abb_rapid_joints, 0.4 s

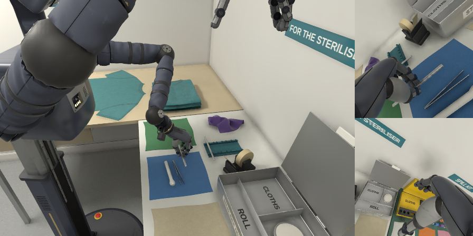R joints 127 26 -78 59 -96 101 -147, 596 -188 1513, 0 0 -100, 100 0 0, 96, tips 15 -12 123, 21 106 124, 4 106 125, -13 107 122, -28 104 102. L joints 81 27 -120 116 30 -78 119, 460 91 918, 0 0 -100, -99 -17 0, 3, tips 15 -37 125, 21 -55 126, 5 -55 125, -12 -52 122, -28 -51 109. Torso joints 813. Base. Camera 496 -663 1611, -6 83 -56, 100 6 -1
T_ROB_R: MoveAbsJ [127.4,25.7,-78.0,58.8,-96.0,100.6,-147.5], vmax, fine, tool0;
T_ROB_R: g_MoveTo 96.0;
T_ROB_R: Set_thumb [14.9,-12.1,123.1];
T_ROB_R: Set_index [21.1,105.6,124.2];
T_ROB_R: Set_middle [3.9,106.3,125.3];
T_ROB_R: Set_ring [-12.6,106.7,121.6];
T_ROB_R: Set_little [-28.2,104.4,102.2];
T_ROB_L: MoveAbsJ [81.3,27.5,-120.5,115.8,29.7,-77.9,118.5], vmax, fine, tool0;
T_ROB_L: g_MoveTo 3.4;
T_ROB_L: Set_thumb [15.1,-36.9,124.5];
T_ROB_L: Set_index [20.7,-55.3,126.0];
T_ROB_L: Set_middle [4.5,-55.3,125.3];
T_ROB_L: Set_ring [-12.4,-52.3,121.8];
T_ROB_L: Set_little [-27.6,-51.3,108.7];
Set_torso [813.4];
Set_base [0.0,0.0,0.0];

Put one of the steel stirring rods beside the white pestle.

T_ROB_R: MoveAbsJ [127.6,25.5,-78.0,58.3,-96.0,100.7,-147.7], vmax, fine, tool0;
T_ROB_R: Set_thumb [14.9,-12.0,123.1];
T_ROB_L: MoveAbsJ [75.6,17.0,-120.1,119.0,27.7,-89.0,125.8], vmax, fine, tool0;
T_ROB_L: g_MoveTo 0.0;
T_ROB_L: Set_thumb [15.8,-50.5,120.0];
T_ROB_L: Set_index [20.2,-47.2,123.0];
T_ROB_L: Set_middle [4.6,-53.1,124.3];
T_ROB_L: Set_ring [-12.7,-50.6,121.2];
T_ROB_L: Set_little [-27.5,-51.2,108.7];
Set_torso [811.4];
Set_base [0.1,0.0,0.0];
